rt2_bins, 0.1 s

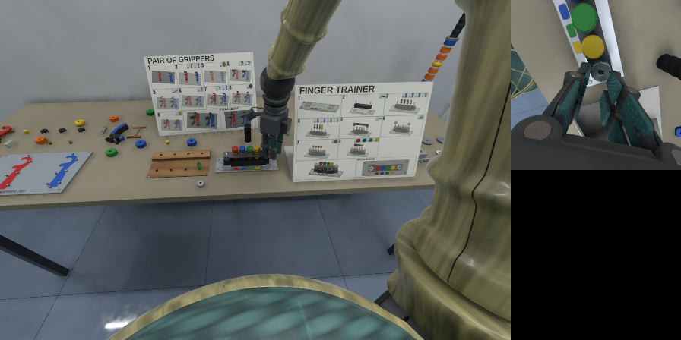R 603 -228 76, 1 0 -100, 67 -74 1, 24. Base. Head -17 46. Camera 127 -24 513, 66 -20 -72, -29 -96 0

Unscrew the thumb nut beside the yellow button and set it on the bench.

0 131 126 128 128 128 174 208 128 128 128 128 128
